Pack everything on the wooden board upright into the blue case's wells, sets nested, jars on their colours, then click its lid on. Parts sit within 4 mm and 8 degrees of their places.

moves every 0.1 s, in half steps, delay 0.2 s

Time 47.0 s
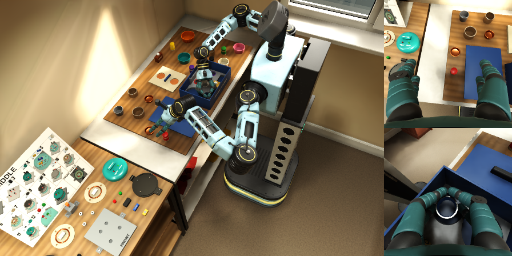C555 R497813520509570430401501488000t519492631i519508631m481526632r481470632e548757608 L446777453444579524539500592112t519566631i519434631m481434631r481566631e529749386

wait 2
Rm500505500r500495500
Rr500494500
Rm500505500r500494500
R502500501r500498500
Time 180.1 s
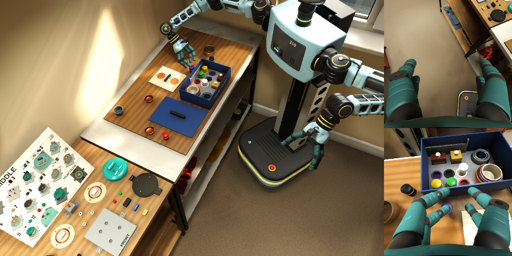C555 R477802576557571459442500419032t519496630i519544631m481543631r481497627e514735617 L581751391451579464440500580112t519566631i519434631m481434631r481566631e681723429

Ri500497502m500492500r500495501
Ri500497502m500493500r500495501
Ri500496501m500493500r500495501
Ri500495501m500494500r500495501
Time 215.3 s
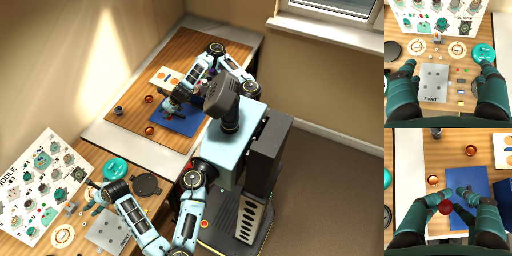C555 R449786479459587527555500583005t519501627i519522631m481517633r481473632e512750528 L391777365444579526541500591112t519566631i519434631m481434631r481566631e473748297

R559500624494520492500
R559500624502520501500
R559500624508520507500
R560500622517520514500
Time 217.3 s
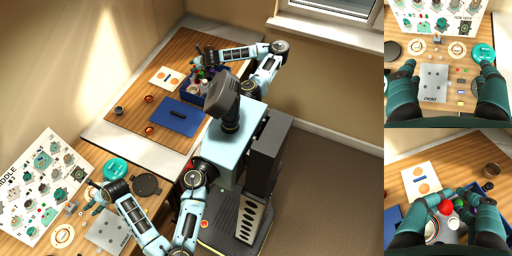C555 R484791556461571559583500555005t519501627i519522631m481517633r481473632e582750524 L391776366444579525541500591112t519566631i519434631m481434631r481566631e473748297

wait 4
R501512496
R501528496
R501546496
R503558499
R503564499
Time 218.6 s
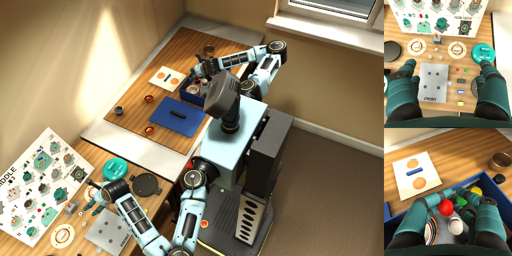C555 R484804556461571559583500555005t519501627i519522631m481517633r481473632e580751525 L391776366444579525541500591112t519566631i519434631m481434631r481566631e473748297

R503526499
R503524499
R501520498
R501512498
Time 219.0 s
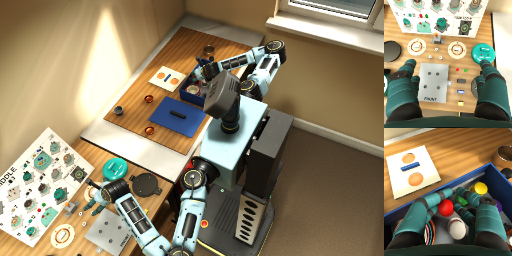C555 R484810556461571559583500555005t519501627i519522631m481517633r481473632e579751526 L391776366444579525541500591112t519566631i519434631m481434631r481566631e473748297

hold
hold
hold
Rm500503500r500495500
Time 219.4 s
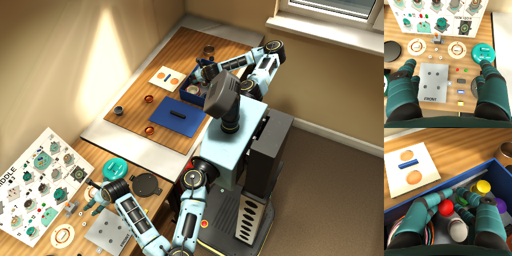C555 R484813555461571559583500555005t519501627i519522631m481517633r481473632e578752526 L391776366444579525541500591112t519566631i519434631m481434631r481566631e473748297

Rm500504500
Rr500495500
Rm500501500r500498500
Rm500500499r500501500
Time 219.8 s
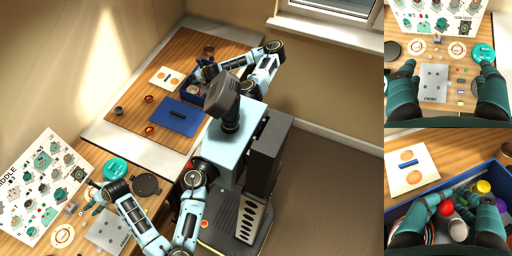C555 R484813555461571559583500555005t519501627i519522631m481519633r481470632e578752526 L391776366444579525541500591112t519566631i519434631m481434631r481566631e473748297

Rm500500499
hold
Rm500500499
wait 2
R503476499
R502452501
R503426503502496501500e521496488
R506416508502490501500
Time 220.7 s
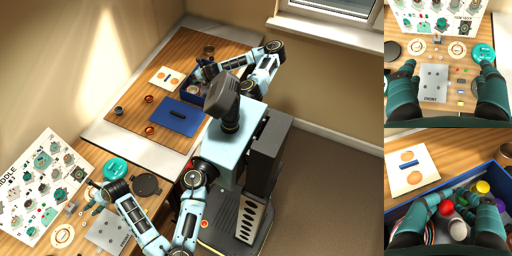C555 R484811555461571559583500555005t519501627i519522631m481520631r481470632e579752526 L391776366444579525541500591112t519566631i519434631m481434631r481566631e473748297

R515422526502484501500
R525436546500478500500
R540464573500472500500
R550488594500466500500
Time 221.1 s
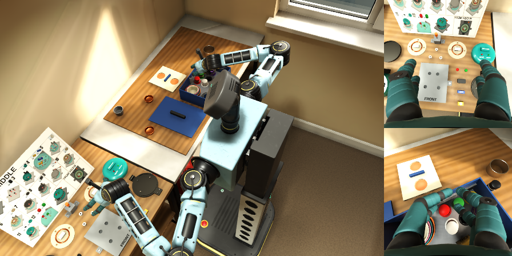C555 R485797558457571556580500561005t519501627i519522631m481520631r481470632e583750523 L391777366444579525541500591112t519566631i519434631m481434631r481566631e473748297

R557504606500464500500e530488472
R560508609502462501500e518496483
R560508609502462501500e503510499
R557510606504464501500
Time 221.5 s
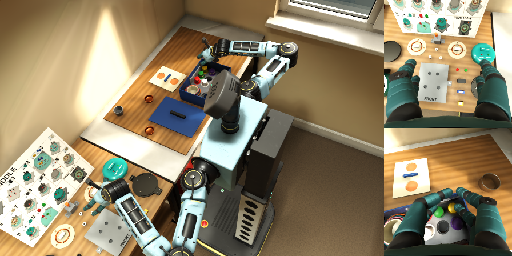C555 R493795574447571546566500575005t519501627i519522631m481520631r481470632e590747517 L391776366444579525541500591112t519566631i519434631m481434631r481566631e473748297

R547516590502470501500
R538522573502476501500
R523526545502482501500
R514526523502488501500
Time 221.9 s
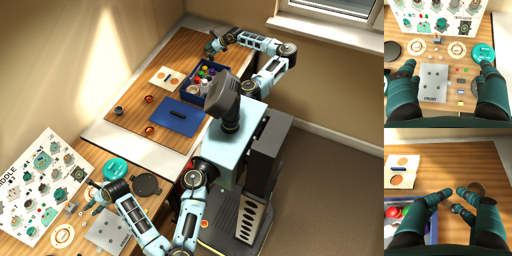C555 R502798591439571535549500587005t519501627i519522631m481520631r481470632e590750518 L391776366444579525541500591112t519566631i519434631m481434631r481566631e473748297

R506518506
hold
hold
R501500498
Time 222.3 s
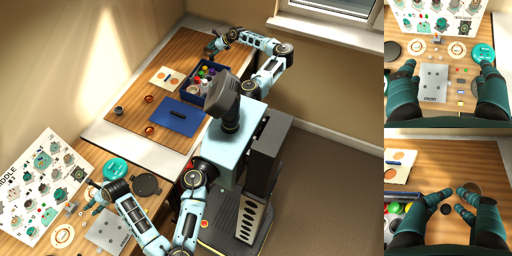C555 R504801596436570531543500590005t519501627i519522631m481520631r481470632e587751520 L391776366444579525541500591112t519566631i519434631m481434631r481566631e473748297

hold
Rm500503500r500496500
hold
hold
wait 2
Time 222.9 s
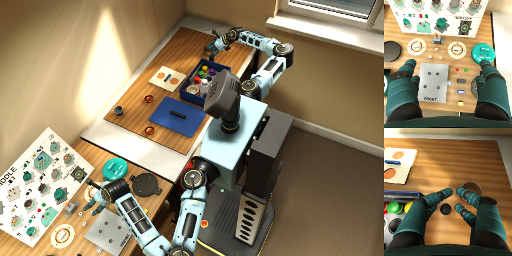C555 R504802596436570531543500590005t519501627i519522631m481522631r481468632e587751520 L391776366444579525541500591112t519566631i519434631m481434631r481566631e473748297

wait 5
R501518498
R503538499500498500500
R503550499
R503548499
R501540498
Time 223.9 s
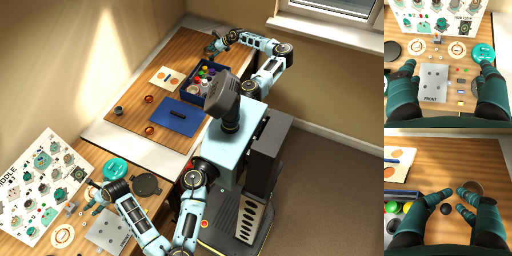C555 R504805596436570531543500590005t519501627i519522631m481523631r481466632e586752521 L391776366444579525541500591112t519566631i519434631m481434631r481566631e473748297

R501530498
R501518498
hold
R503502499
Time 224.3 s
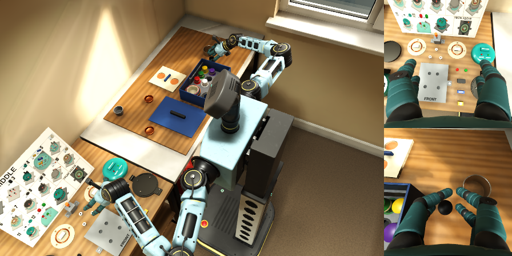C555 R504813596436570530542500591005t519501627i519522631m481523631r481466632e585752522 L391776366444579525541500591112t519566631i519434631m481434631r481566631e473748297

hold
hold
Rm500496500r500506500
R501498498m500497501
Rr500506500
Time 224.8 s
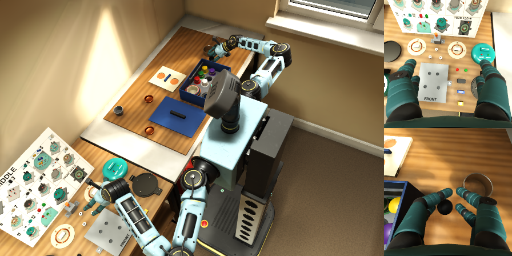C555 R504814596436570530542500591005t519501627i519522631m481523631r481466632e585752522 L391776366444579525541500591112t519566631i519434631m481434631r481566631e473748297

Rm500497501r500506500
Rm500496500r500506499
Rm500496500r500506499
Rm500495499r500506499
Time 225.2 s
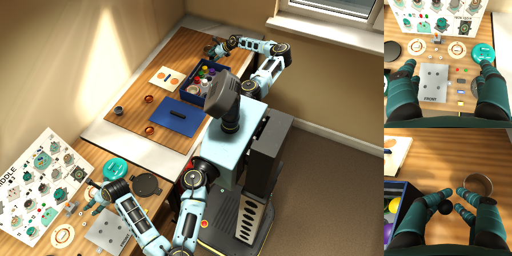C555 R504814596436570530542500591005t519501627i519522631m481520632r481472632e585752522 L391776366444579525541500591112t519566631i519434631m481434631r481566631e473748297

Rr500506499
Rr500506499
Rr500506499
Rr500507499
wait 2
R501470498500510500500
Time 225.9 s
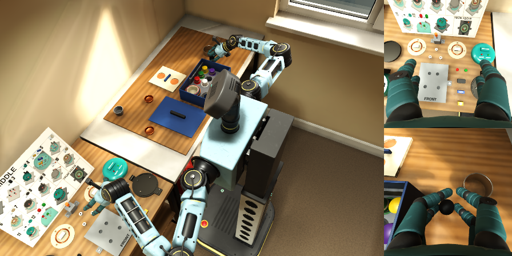C555 R504814596436570530542500591005t519501627i519522631m481518633r481476632e585752522 L391776366444579525541500591112t519566631i519434631m481434631r481566631e473748297

R501442498500520500500
R499416496498532499500
R497408491500538500500e521478481
R495410482500544500500e521484481
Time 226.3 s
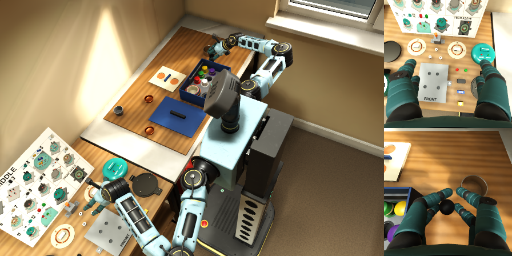C555 R504808596438571535549500587005t519501627i519522631m481519633r481476632e586751521 L391776366444579525541500591112t519566631i519434631m481434631r481566631e473748297

R496418473500548500500e518486483
R496428461499548502500
R494442448500548500500
R491458434500548500500
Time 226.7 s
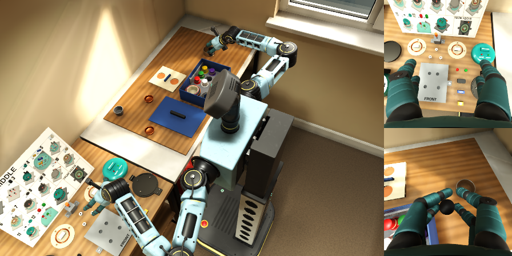C555 R504793593450571549570500572005t519501627i519522631m481519633r481477632e590748518 L391776366444579525541500591112t519566631i519434631m481434631r481566631e473748297

R491470428500550500500
R491484424499548502500
R490494419499548502500
R491500417500548500500
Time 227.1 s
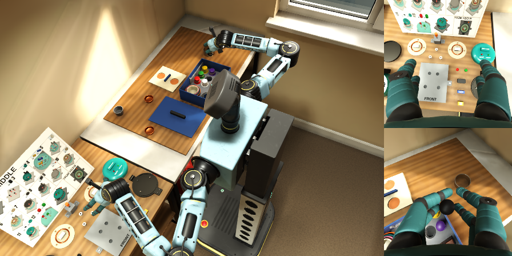C555 R503786582466571562588500548005t519501627i519522631m481519633r481477632e591746516 L391776366444579525541500591112t519566631i519434631m481434631r481566631e473748297

R489502415500548500500
R490510419500544500500
R491518428498540499500
R495526450498532499500
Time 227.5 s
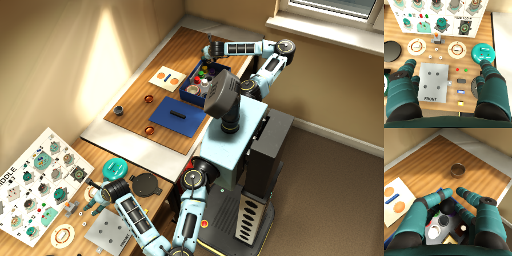C555 R501785568484570569598500522005t519501627i519522631m481519633r481477632e587747520 L391776366444579525541500591112t519566631i519434631m481434631r481566631e473748297

R498528472498522499500
R502522488
R502514494
R501506498498502499500
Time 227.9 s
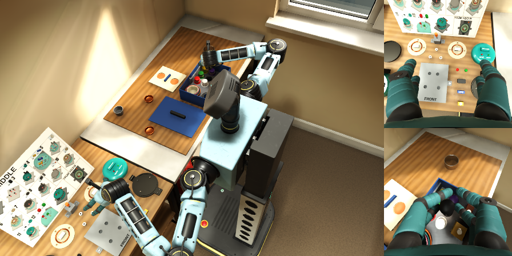C555 R501789560497570571600501504005t519501627i519522631m481519633r481477632e579749526 L391777366444579525541500591112t519566631i519434631m481434631r481566631e473748297

hold
hold
hold
R503498499
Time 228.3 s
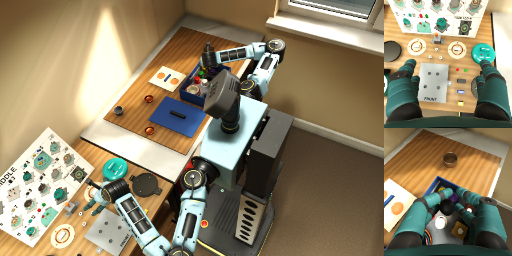C555 R501791560498571571600500502005t519501627i519522631m481519633r481477632e578750526 L391776366444579525541500591112t519566631i519434631m481434631r481566631e473748297

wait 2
R503512499
R503528499
R503548499501498498500
R503560499
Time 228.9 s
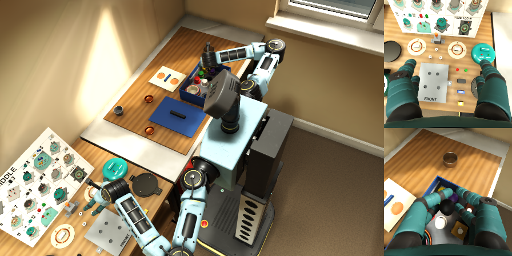C555 R501792560498571571600500502005t519501627i519522631m481519633r481477632e578750526 L391776366444579525541500591112t519566631i519434631m481434631r481566631e473748297

R503564499
R501560498
R501550498
R503540499
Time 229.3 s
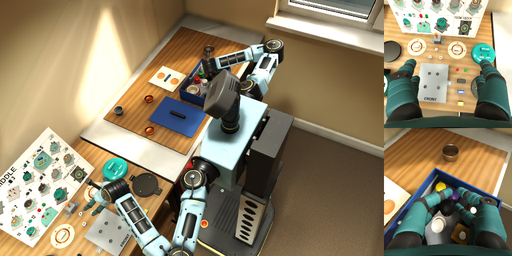C555 R501802560498571571600499503005t519501627i519522631m481519633r481477632e577751527 L391776366444579525541500591112t519566631i519434631m481434631r481566631e473748297

R503532499
R503528499
R503524499
R501518498
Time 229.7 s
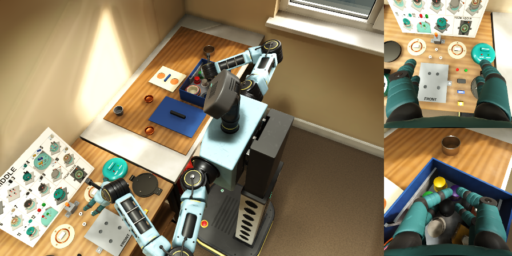C555 R501809560498571571600499503005t519501627i519522631m481519633r481477632e576752528 L391776366444579525541500591112t519566631i519434631m481434631r481566631e473748297

R501512498
hold
hold
hold
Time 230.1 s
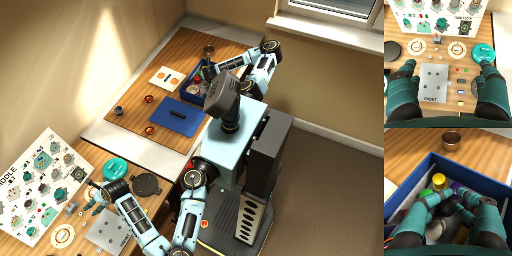C555 R501812560498571571600499503005t519501627i519522631m481519633r481477632e575753528 L391776366444579525541500591112t519566631i519434631m481434631r481566631e473748297

Rm500504500r500496500
hold
Rr500496500
hold
Rm500501499
Rr500500499
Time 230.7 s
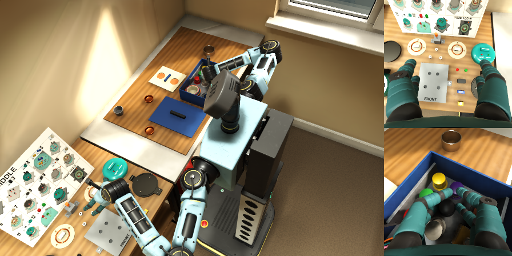C555 R501813560498571571600499503005t519501627i519522631m481523633r481472632e575753528 L391776366444579525541500591112t519566631i519434631m481434631r481566631e473748297

hold
Rm500500499
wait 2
R502496501 L503494499
R502484501e500488500 L503484499e498490499
R502466501e500470500 L501468498e498472499
R503450499e500454500 L500450500e498454499
R503436499e503446499 L503436499e496448501
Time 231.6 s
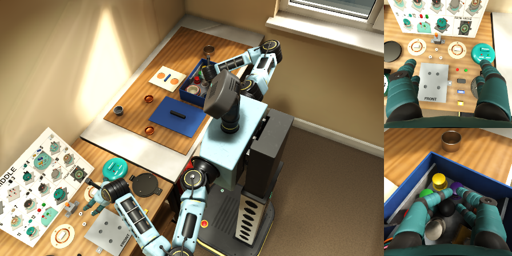C555 R501812560498571571600499503005t519501627i519522631m481523631r481473631e575752528 L391776366444579525541500591112t519566631i519434631m481434631r481566631e473747297

R503436499e503444499 L503436499e497446501
R503440499e500444500 L503440499e498446499
R501444498e500444500 L502444501e500444500
R500444500e500446500 L502444501e500444500
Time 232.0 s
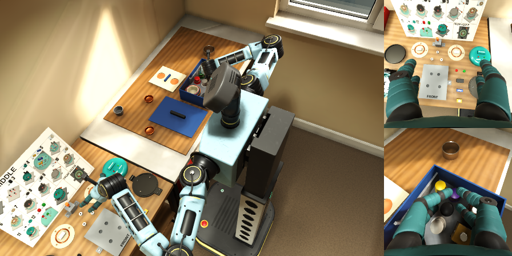C555 R501802560498571571600499503005t519501627i519522631m481523631r481473631e575744528 L391766366444579525541500591112t519566631i519434631m481434631r481566631e472739297

R500448500e500448500 L503448499e500448500
R502452501e497450501 L503452499e502448501
R503464499e497454501 L503464499e504450499
R503478499e497470501 L503480499
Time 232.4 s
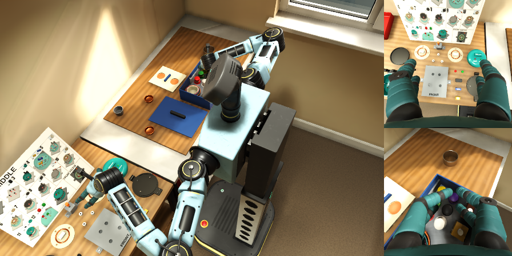C555 R501792560498571571600499503005t519501627i519522631m481523631r481473631e575734528 L391756366444579525541500591112t519566631i519434631m481434631r481566631e472729297

hold
hold
hold
hold
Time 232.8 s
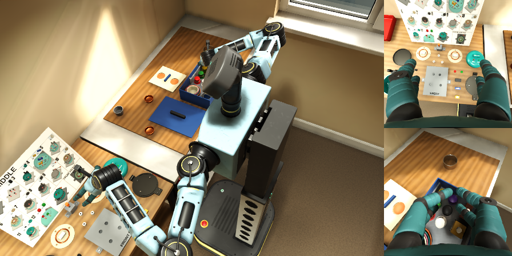C555 R501788560498571571600499503005t519501627i519522631m481523631r481473631e575728528 L391752366444579525541500591112t519566631i519434631m481434631r481566631e473723297

B500500501
B498498509
B494494524
B490489542
B487485556
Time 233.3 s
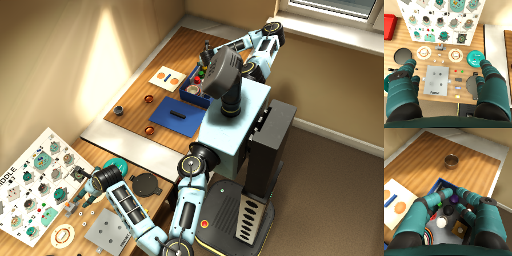C555 R498788560497571571600499505005t519501627i519522631m481523631r481473631e574728528 L392752363444579524540500592112t519566631i519434631m481434631r481566631e474723296

B484483565
B483482569
B484483568
B486484562
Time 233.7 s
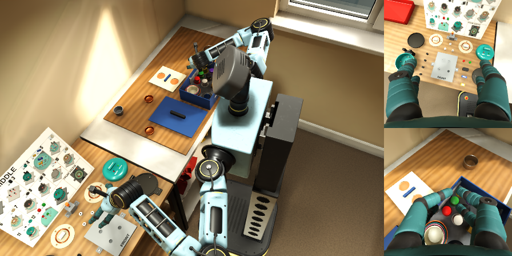C555 R482787555485571569598499522005t519501627i519522631m481523631r481473631e563728536 L410752344440579515524500597112t519566631i519434631m481434631r481566631e499723292

B489487551
B492491536
B496496518
hold
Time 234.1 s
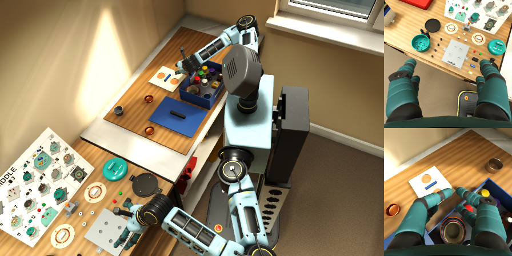C555 R466787548474571566593499538005t519501627i519522631m481523631r481473631e547728543 L430751328439579505507500600112t519566631i519434631m481434631r481566631e528723291

hold
L499500497
hold
hold
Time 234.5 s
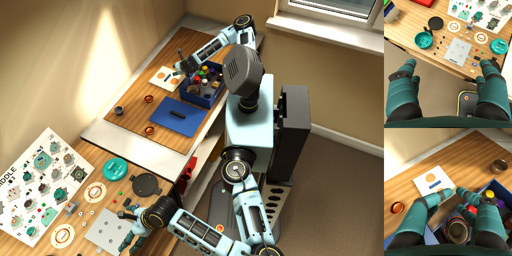C555 R463788547473571565592499539005t519501627i519522631m481523631r481473631e544728544 L432752326439579503505500600112t519566631i519434631m481434631r481566631e533723292

hold
hold
hold
R475504488500494500500
R445510474500488500500
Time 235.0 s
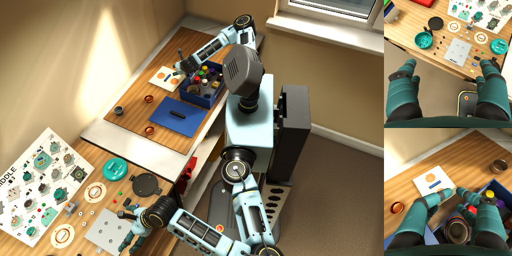C555 R464788547473571565592499539005t519501627i519522631m481523631r481473631e544728544 L432751326439579503505500600112t519566631i519434631m481434631r481566631e533723291

R414516460500482500500
R397518453500478500500
R390518450499474502500
R388518450499472502500
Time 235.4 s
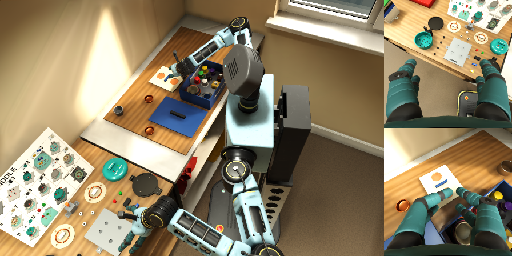C555 R456789543469571564590499544005t519501627i519522631m481523631r481473631e537732544 L432751326439579503505500600112t519566631i519434631m481434631r481566631e533723291

R389518448499470502500
R389518448499470502500
R386518449499468502500
R386518449499468502500e424520468
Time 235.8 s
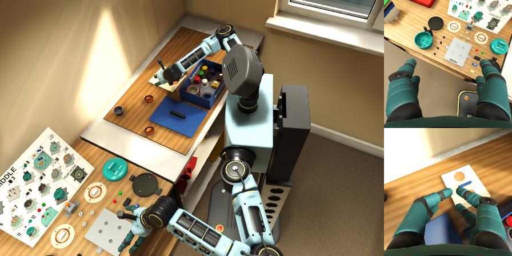C555 R438792536461571559583499556005t519501627i519522631m481523631r481473631e522739542 L432752326439579503505500600112t519566631i519434631m481434631r481566631e533723292

R386520449501468503500
R386518449501468503500
R388518450499468502500
R388518450499470502500
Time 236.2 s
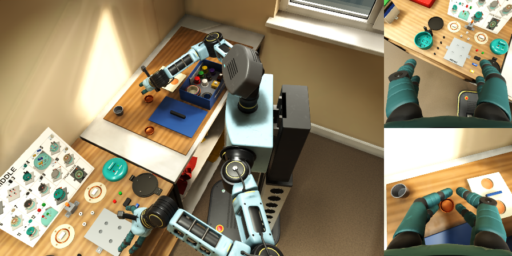C555 R415796525450571550570499572005t519501627i519522631m481523631r481473631e508744536 L432752326439579503505500600112t519566631i519434631m481434631r481566631e533723292

R388518450499470502500
R390518450499472502500
R399516455499474504500
R412514461499480504500
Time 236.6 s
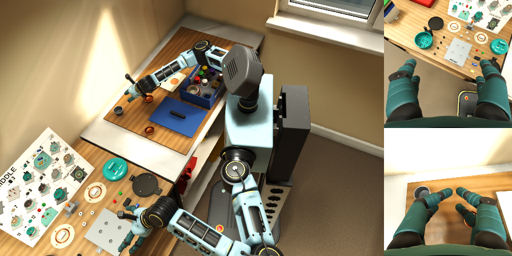C555 R397799518443571541558499582005t519501627i519522631m481523631r481473631e495747527 L432752326439579503505500600112t519566631i519434631m481434631r481566631e533723292

R434510471499486502500
R454506479501490503500
hold
R492500498
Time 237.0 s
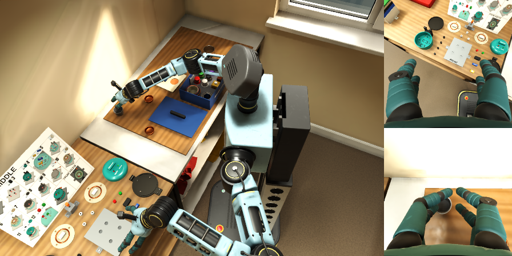C555 R378803509438571532545500589005t519501627i519522631m481523631r481473631e484749515 L432752326439579503505500600112t519566631i519434631m481434631r481566631e534723292

hold
hold
hold
Rt500493504i500497501m500504500r500493501
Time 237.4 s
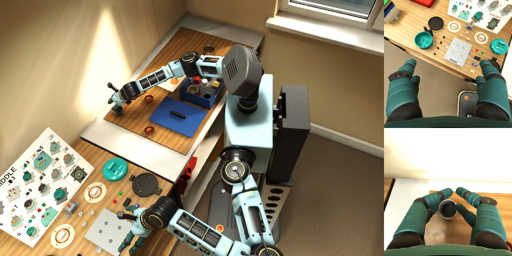C555 R375803507436571531543500590005t519501627i519522631m481523631r481473631e482749512 L432752326439579503505500600112t519566631i519434631m481434631r481566631e534723292

Rt500491505m500506501
Rr500493501
Rt500497501i500497501m500505500r500495500
Rt500499500m500504500r500496500
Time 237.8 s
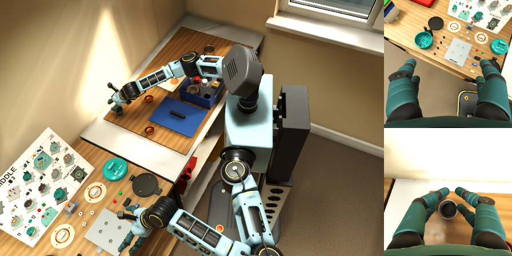C555 R375803507436570531543500590010t519494631i519520632m481527632r481468632e482749512 L432752326439579503505500600112t519566631i519434631m481434631r481566631e534723292

Ri500497501m500504500r500496500
Ri500496500m500505500
Ri500495500
Ri500495499m500504499r500499499
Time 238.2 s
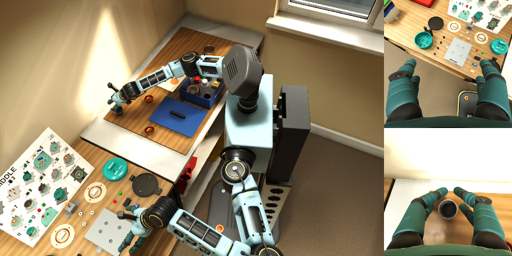C555 R375803507436570531543500590009t519492631i519517633m481531632r481463632e482749512 L432752326439579503505500600112t519566631i519434631m481434631r481566631e534723292

Ri500495499m500504499
Ri500494499m500504500
Rm500503500
Ri500497499
